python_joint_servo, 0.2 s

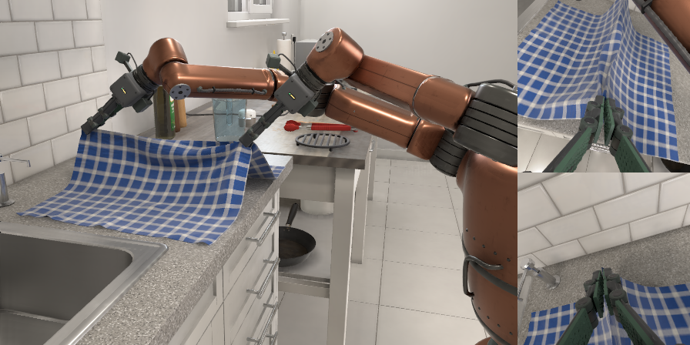R joints 116 77 -96 55 71 -58 55, 876 -721 293, 61 -51 -61, -68 -73 -7, 2. L joints 135 4 -68 71 77 -67 61, 590 -435 292, 47 -53 -71, -70 -71 7, 3. Torso joints 165. Camera 1080 489 555, -46 -83 -31, -87 49 0
right.servo_j([2.019, 1.347, -1.672, 0.955, 1.247, -1.013, 0.956])
right.gripper.move(0.002)
left.servo_j([2.350, 0.078, -1.182, 1.238, 1.337, -1.170, 1.058])
left.gripper.move(0.003)
torso.move(0.165)

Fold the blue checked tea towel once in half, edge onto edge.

right.servo_j([2.073, 1.319, -1.662, 0.955, 1.162, -0.989, 1.012])
right.gripper.move(0.006)
left.servo_j([2.393, 0.124, -1.105, 1.156, 1.431, -1.207, 0.952])
left.gripper.move(0.005)
